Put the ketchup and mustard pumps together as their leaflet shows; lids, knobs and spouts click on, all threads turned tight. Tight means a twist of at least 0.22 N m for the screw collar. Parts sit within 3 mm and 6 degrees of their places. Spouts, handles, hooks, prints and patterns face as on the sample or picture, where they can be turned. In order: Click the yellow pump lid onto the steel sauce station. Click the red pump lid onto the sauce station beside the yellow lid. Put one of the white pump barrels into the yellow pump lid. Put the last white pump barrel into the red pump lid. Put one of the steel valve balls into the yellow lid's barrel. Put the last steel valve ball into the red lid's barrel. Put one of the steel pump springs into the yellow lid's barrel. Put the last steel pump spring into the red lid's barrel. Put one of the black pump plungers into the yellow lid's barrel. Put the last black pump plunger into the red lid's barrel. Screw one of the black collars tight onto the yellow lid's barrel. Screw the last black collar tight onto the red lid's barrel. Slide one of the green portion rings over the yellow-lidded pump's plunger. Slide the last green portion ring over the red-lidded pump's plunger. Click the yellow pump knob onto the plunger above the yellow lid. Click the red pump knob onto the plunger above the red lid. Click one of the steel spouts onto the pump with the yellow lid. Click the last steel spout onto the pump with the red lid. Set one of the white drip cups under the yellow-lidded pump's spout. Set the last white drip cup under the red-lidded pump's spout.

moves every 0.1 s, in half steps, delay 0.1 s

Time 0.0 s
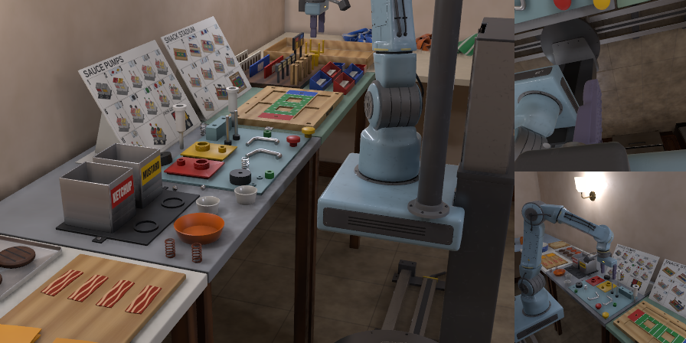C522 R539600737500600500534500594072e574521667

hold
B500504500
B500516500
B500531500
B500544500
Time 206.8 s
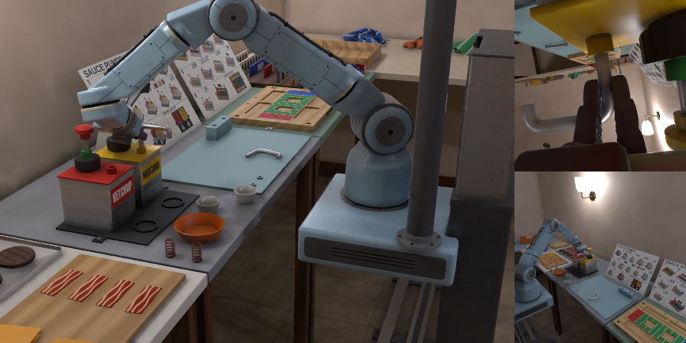C522 R432637628526562574406500534010e486558596

R500516500
R500522500
R500526500
R500530500
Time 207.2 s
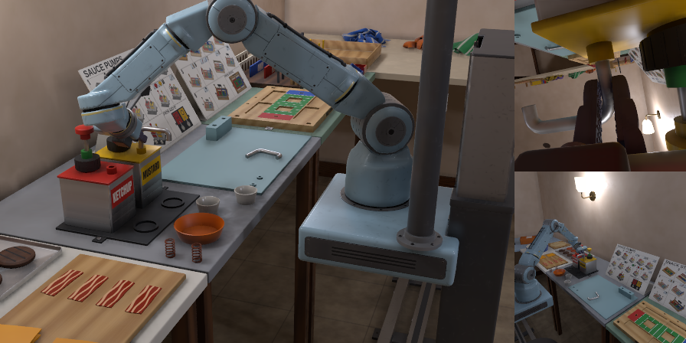C522 R432638628526561575406499534010e486559595

hold
hold
hold
R500514500
R500508500
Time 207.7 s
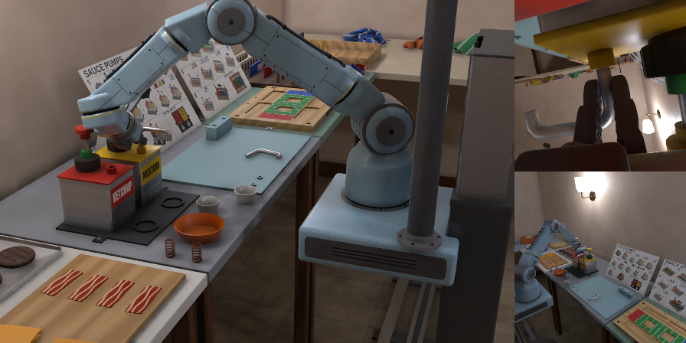C522 R432639628526561575406499534010e485560595

R500504500
R500498500
hold
hold
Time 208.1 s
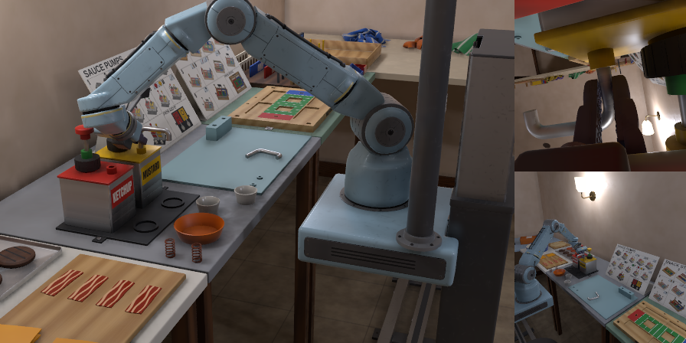C522 R432639628526562574406500534010e485560595

R500500500500500500511
R500500497
R498490487
R496476480
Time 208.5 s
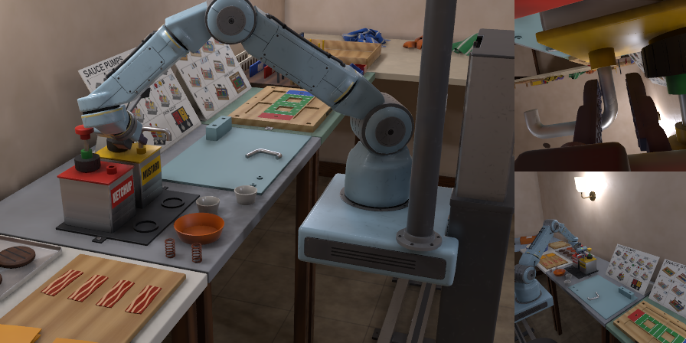C522 R432639628527562574406500534022e485559595

R497452479496500502500
R500434484492502503506
R505434494486502507500
R515446505482502508500
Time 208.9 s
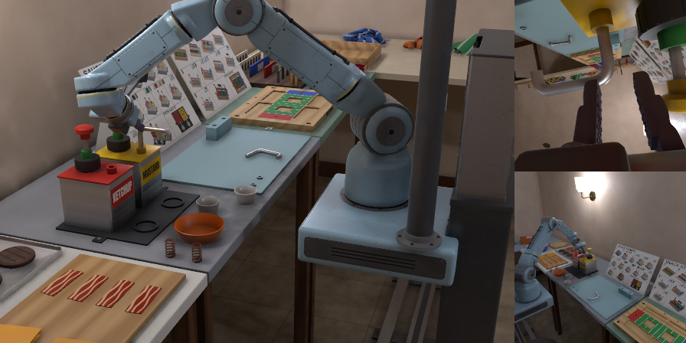C522 R432630624526564572406499534028e489555594

R529472525481504510500
R538500541480504511500
R548524558474504515500
R557536568467504516500
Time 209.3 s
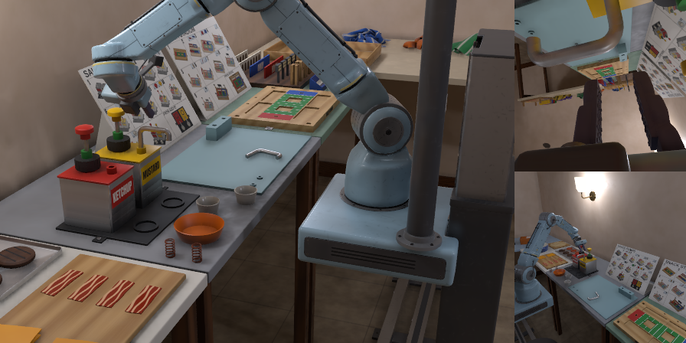C522 R438624630521577560407497537028e498545602

R563540574466504518500
R563540574466504518500
R563540574465506520500
R562540572465506520500
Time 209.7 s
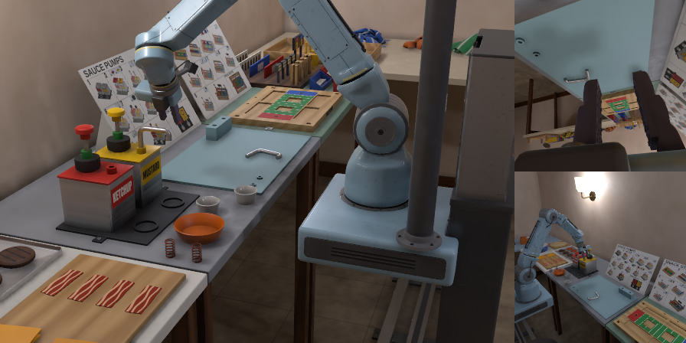C522 R452632646512592537409495541028e509536617

R560540571466504518500
R557536565467504516500
R556534564467504516500
R551532560470504516500
